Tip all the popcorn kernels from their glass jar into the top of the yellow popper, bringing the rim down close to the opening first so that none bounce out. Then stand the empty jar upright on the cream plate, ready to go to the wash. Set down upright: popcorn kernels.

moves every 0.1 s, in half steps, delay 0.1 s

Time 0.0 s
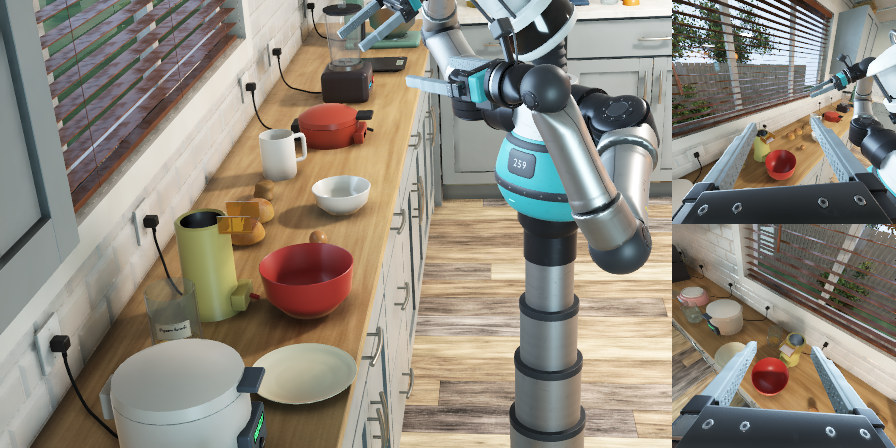C524 R495620721421550465455492589080e545635792 L527610629440507580579489560080e591667581

hold
R489504496501500498500
R474512490502498497500
R458524481504498493500
R448534475503498490500
R441546466504496489500
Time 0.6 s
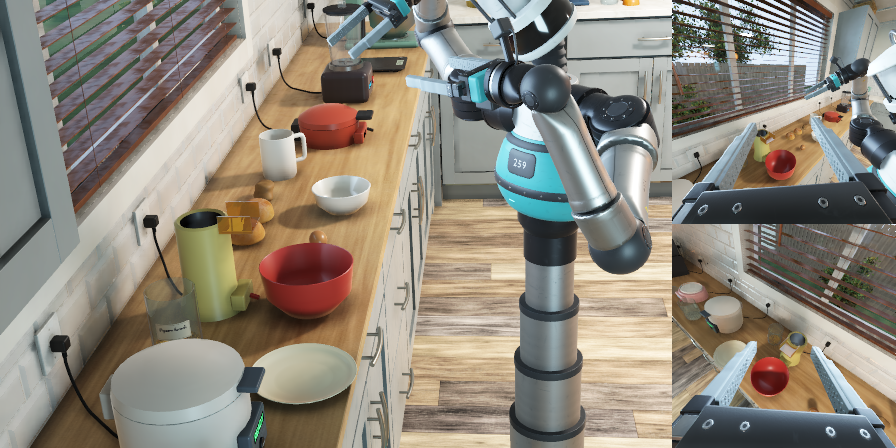C524 R488624718424554465454492588080e542634791 L527610629440507580579489560080e591667581

R437556462507496488500
R434564458507496488500
R435568456505496487500
R436570454505496487500
R438572455506496490500
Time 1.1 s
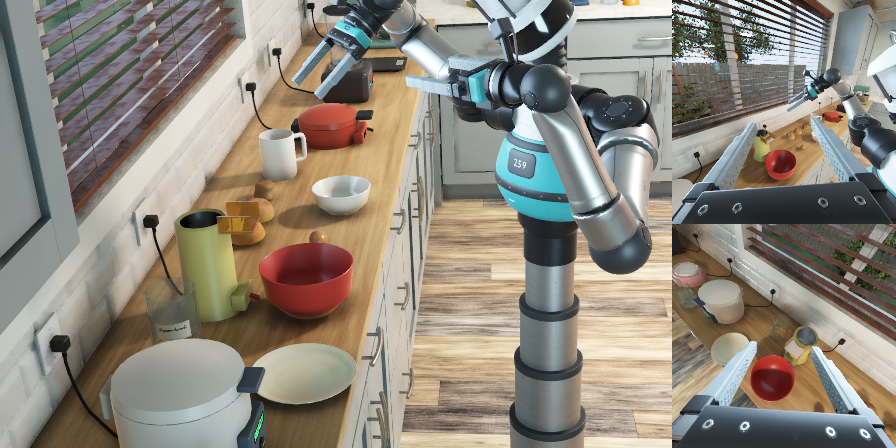C524 R471640707433565465449494586080e528633787 L527610629440507580579489560080e591667581

R439574454506496490500
R441572455506496490493
R440574456504496489500
R441574457504498489490
R442574456505498491500
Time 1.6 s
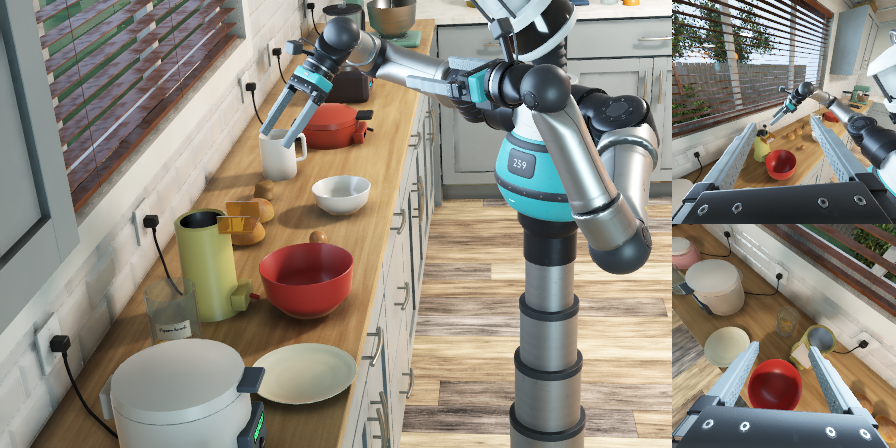C524 R455661695442574466445495583069e508642776 L527610629440507580579489560080e591667581

R442574453505498491493
R442574453506496490500
R443572454505496491493
R442574456505498491500
R442574456503498490494
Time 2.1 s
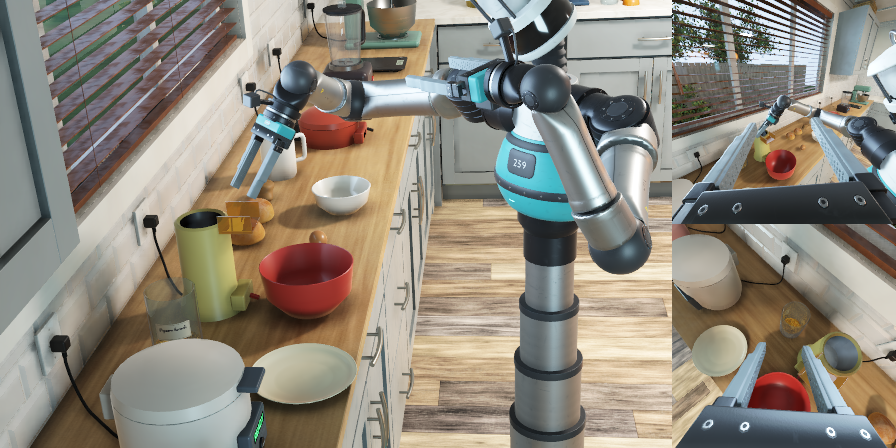C524 R439681683450581468442496581053e495660759 L527610629440507580579489560080e591667581

R442572453503496490500
R442570453503496490496
R442570456505496491500
R445566459504498493500
R450558462502498492500
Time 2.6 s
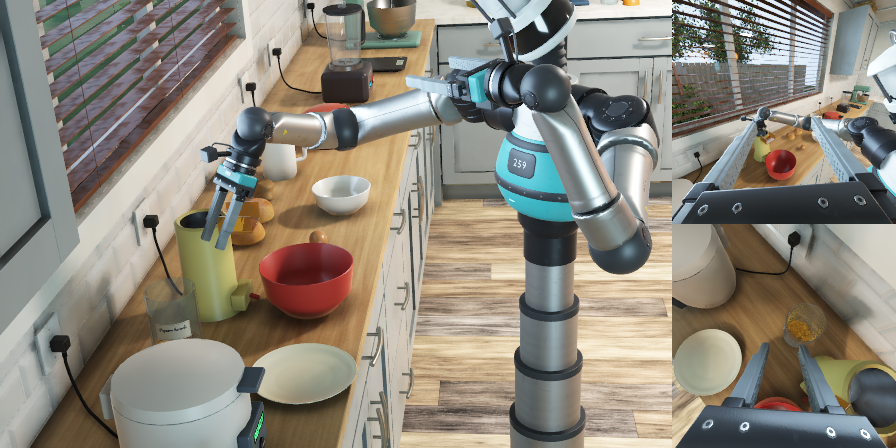C524 R423701670459586470439498579043e488669740 L527610629440507580579489560080e591667581

R459550467502498492500
R468538475503498495500
R475530483501498498500
R483518490
R493508496
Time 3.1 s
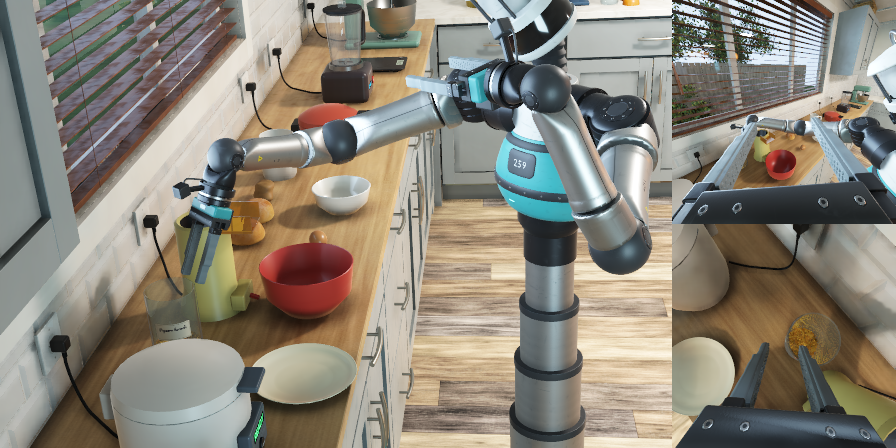C524 R413713663465589472437500578043e486670724 L527610629440507580579489560080e591667581

hold
hold
hold
hold
R494514499
R486528497
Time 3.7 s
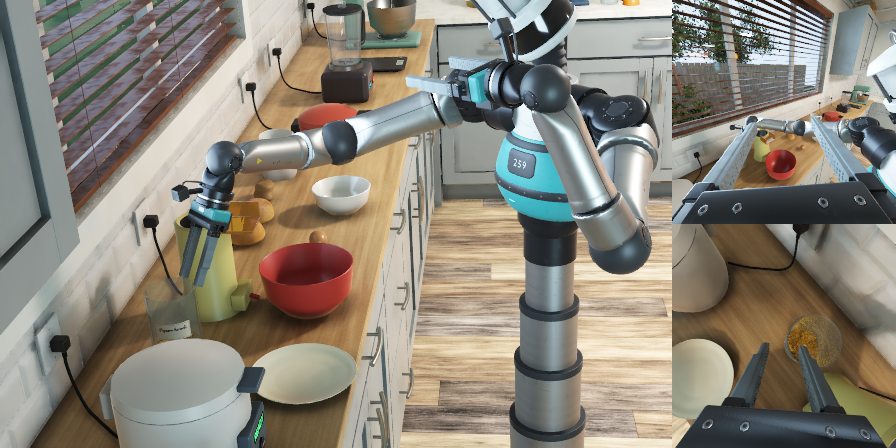C524 R413713663464589472437500578043e486670723 L527610629440507580579489560080e591667581

R482540495501500498500
R482544492
R483544490
R485538489
R488530489
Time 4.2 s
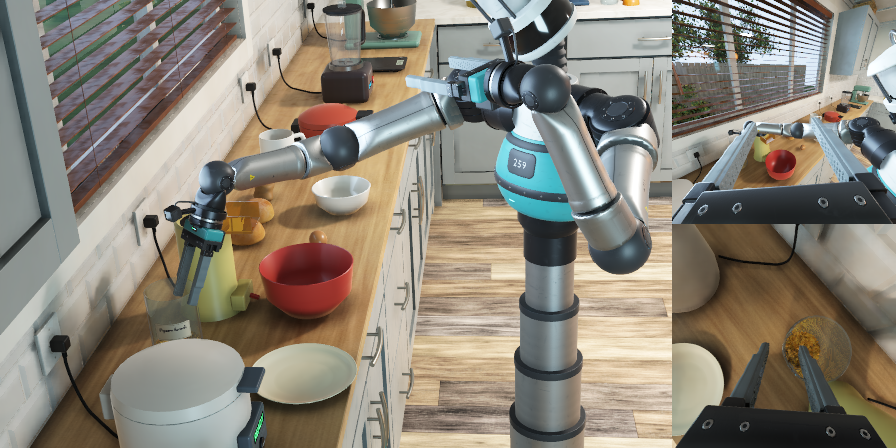C524 R408723662465589472437500578043e486671715 L527610629440507580579489560080e591667581

R492522491
R496512495
hold
hold
R500500500498500499460
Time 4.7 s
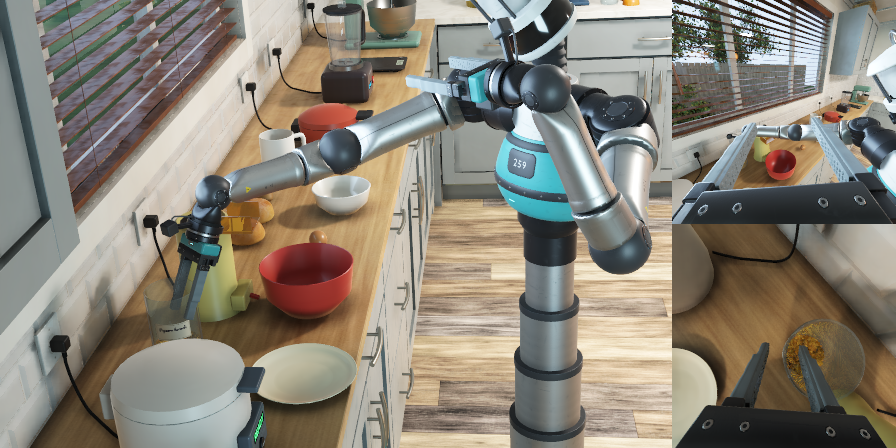C524 R406728660464589472437500578043e487670709 L527610629440507580579489560080e591667581

R500500500498500499460
R500500500500500500460
R500500500502500501467
hold
R500500500
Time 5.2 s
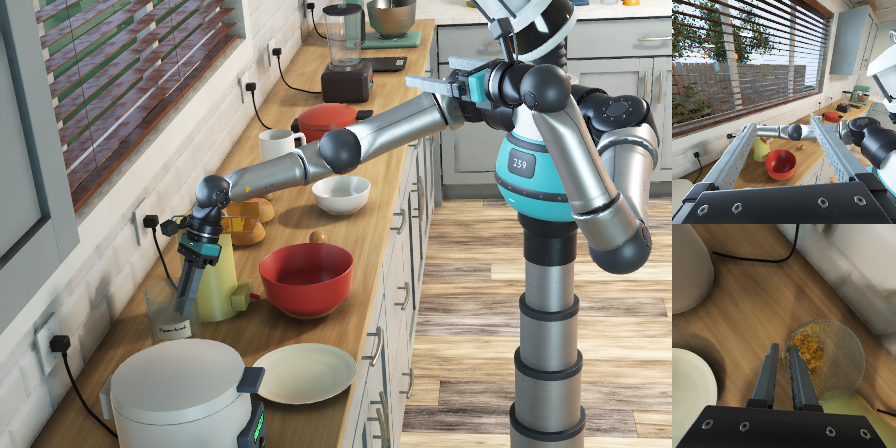C524 R406728660464589472438499578011e487670709 L527610629440507580579489560080e591667581

hold
R500500500498500499500
hold
hold
R501488498
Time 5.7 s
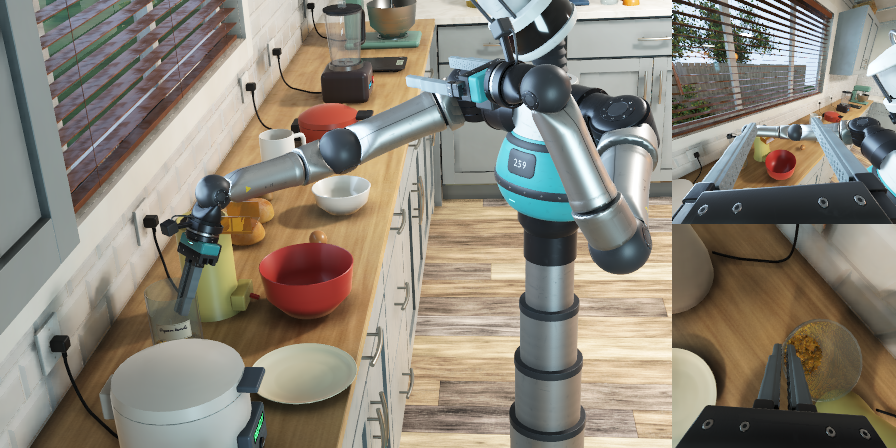C524 R406728660464589472437499578007e487670709 L527610629440507580579489560080e591667581

R501474498
R497458501497504498500
R497452501495506497500
R496452500491510495500
R496456500487514490500
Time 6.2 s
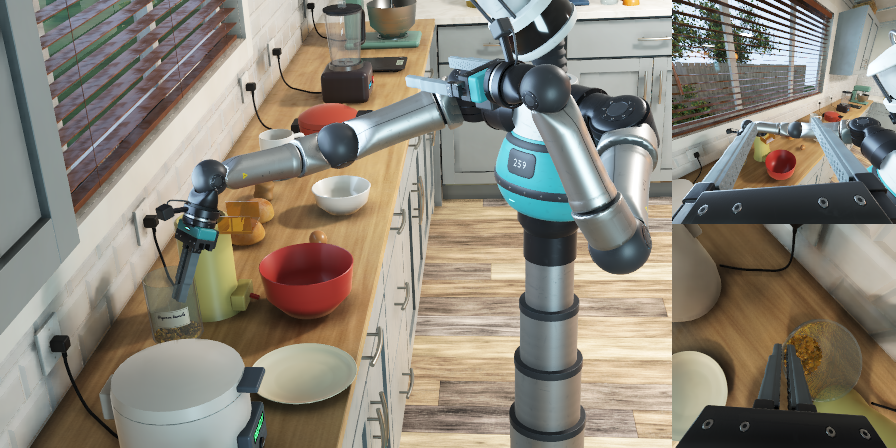C524 R406720660466589470440504580007e486667711 L527610629440507580579489560080e591667581

R496456502484518488500
R495454504481520489500
R494452506478520490500
R496450507478522490500
R497448510478524490500
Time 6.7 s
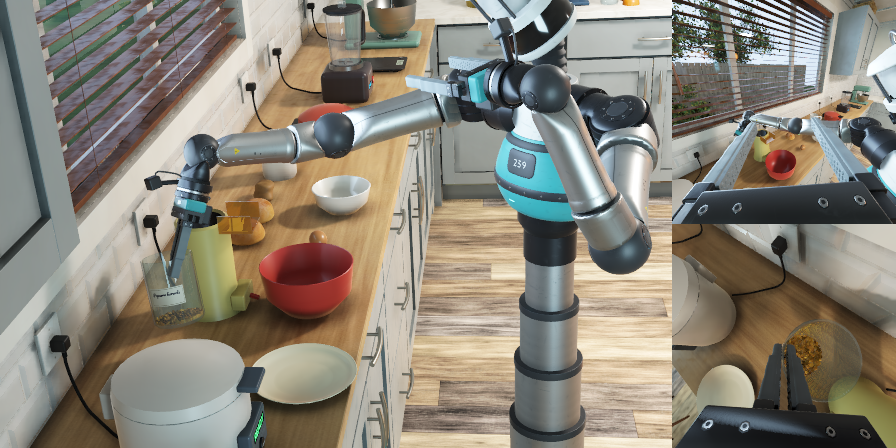C524 R405707661469586460457525587007e484663713 L527610629440507580579489560080e591667581

R498446512478522490500
R497446517475522491500
R496446519474522492500
R498450520475522495500
R498448520475522495500
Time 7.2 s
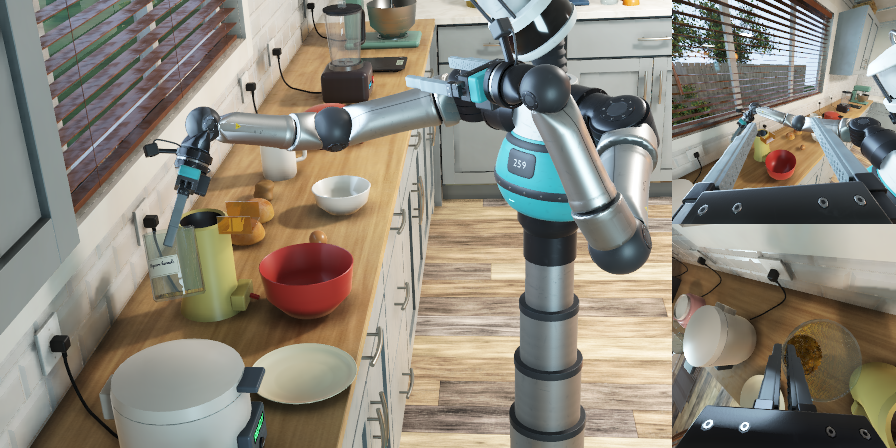C524 R404693665466578447479548585007e484663723 L527610629440507580579489560080e591667581

R498448524475524495500
R499450527474524497500
R501454531473522499500
R501456535475522500500e514520547
R503462539477522501500
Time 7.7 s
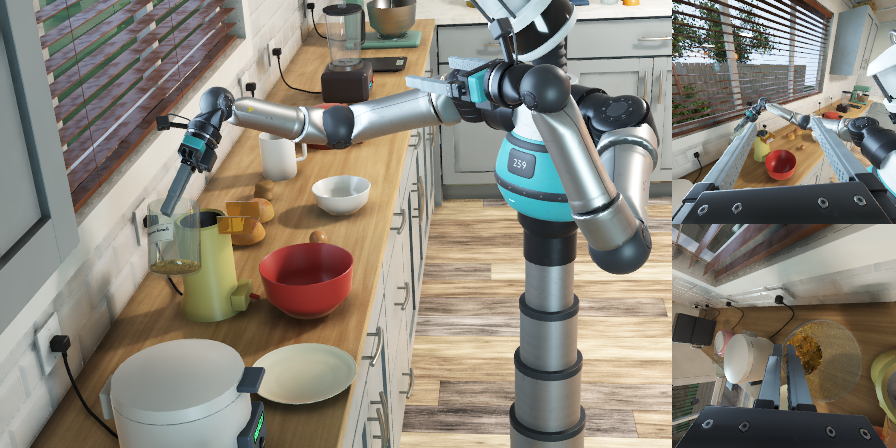C524 R404680672456565438498568573007e486667736 L527610629440507580579489560080e591667581

R503468539477520501500
R503476539479516500500
R503482539483514502500
R504488537485514503500
R505492535487512502500
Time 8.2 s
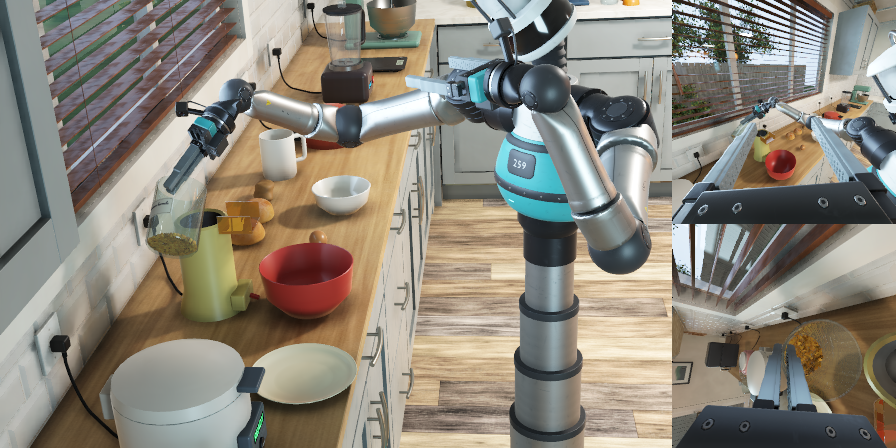C524 R405674682445552435508581558007e492671749 L527610629440507580579489560080e591667581

R505496528493508501500
R503496523495504502500
hold
hold
R500498500
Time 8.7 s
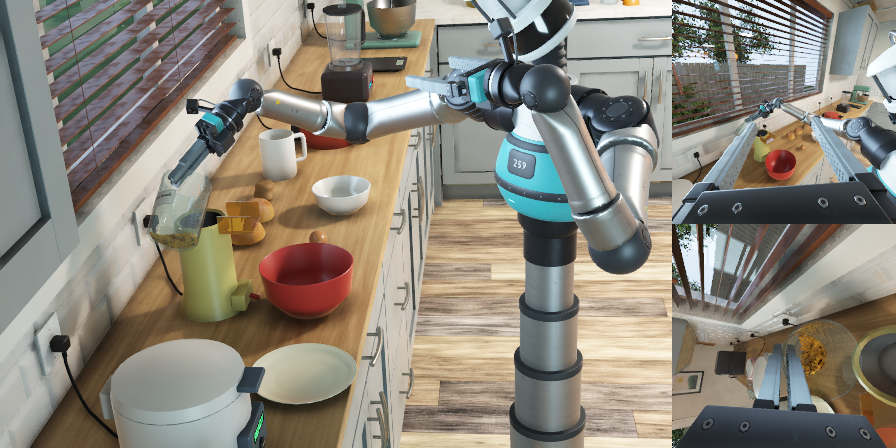C524 R406673688441547435510585552007e496672756 L527610629440507580579489560080e591667581

hold
hold
hold
R501500503492500502500
R502500508485500503500
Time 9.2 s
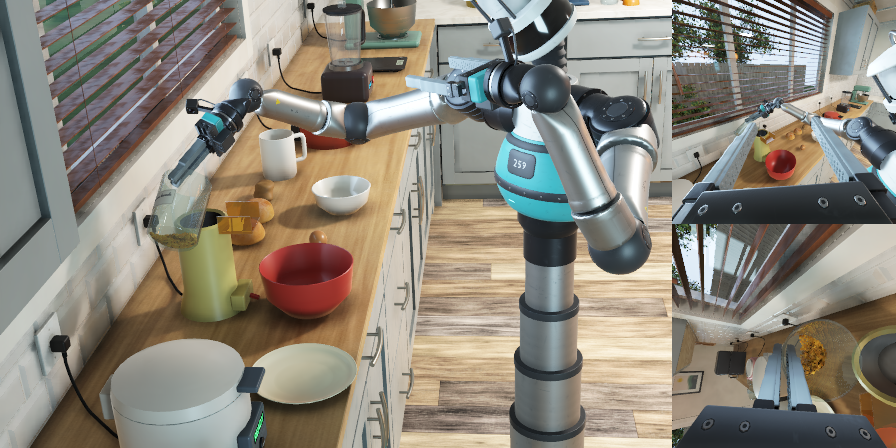C524 R406673688441547434510585552007e496672756 L527610629440507580579489560080e591667581

R503504515480500503500
R503504520476500505500
R502508522474500506500
R502508524471500507500
R501506526469502506500
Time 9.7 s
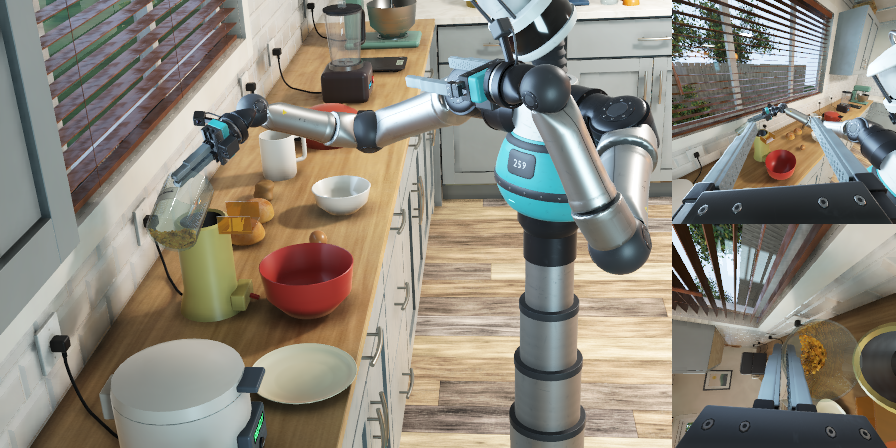C524 R407674693440529426506594532007e502679760 L527610629440507580579489560080e591667581

R504502525469502506500
R505498524469500506500
R505498524472500505500
R504498521474500506500
R504496518476500505500
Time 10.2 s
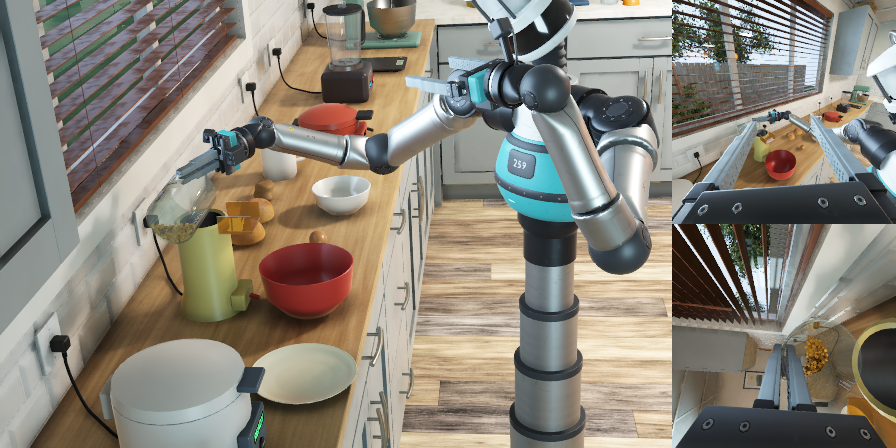C524 R408675700438505422501600505007e509691757 L527610629440507580579489560080e591667581

R503498515479500504500
R504496514482500504500
R503496511485500503500
R503496511487500502500
R504496509487500502500
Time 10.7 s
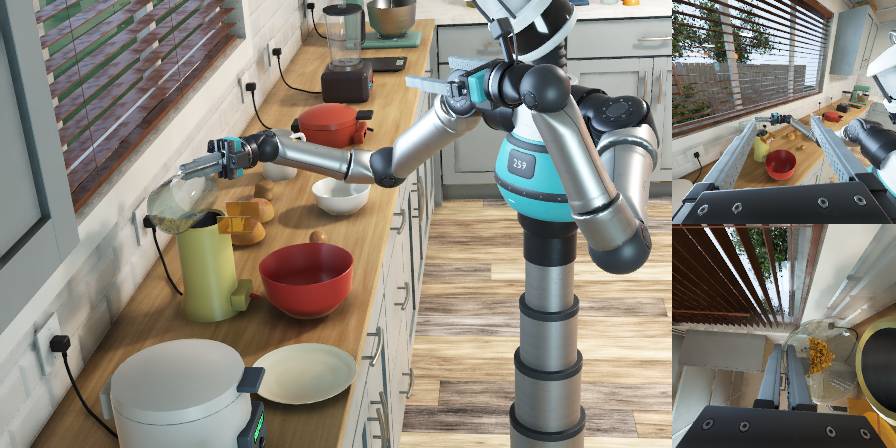C524 R409674704438490422498599489007e511697752 L527610629440507580579489560080e591667581

R502496508486500504500
R502496508486500504500
R501496510487500502500
R503498511487500502500
R503496511486500504500
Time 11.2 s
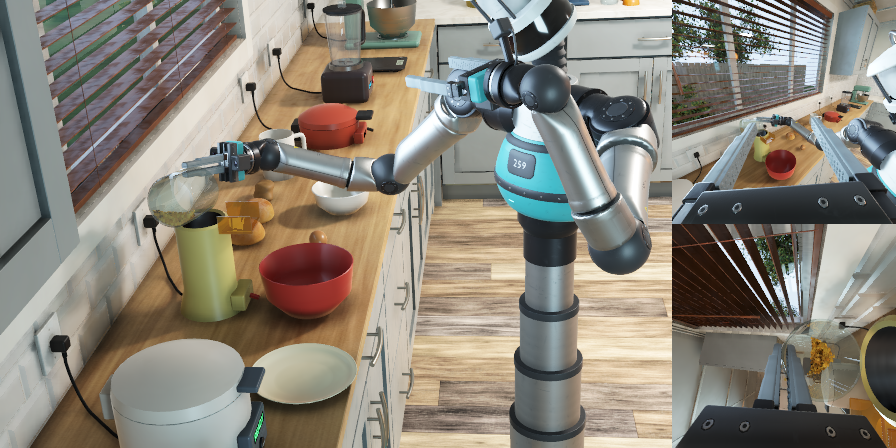C524 R409673706439480424496597478007e512700749 L527610629440507580579489560080e591667581

R502496508487500502500
R502498508487500502500
R503498511487500502500
R503498511486500504500
R501496510486500504500
